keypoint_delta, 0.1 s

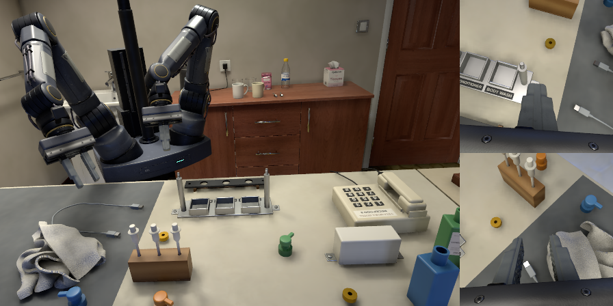R -361 336 621, 48 77 -43, -67 0 -74, 29. L -206 338 799, 12 79 -60, -98 0 -19, 0. Base. Camera 1333, -3 42 91, 100 6 0

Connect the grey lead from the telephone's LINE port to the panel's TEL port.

R485521510507498510505498500 L458519503481500489556500518 B500500500
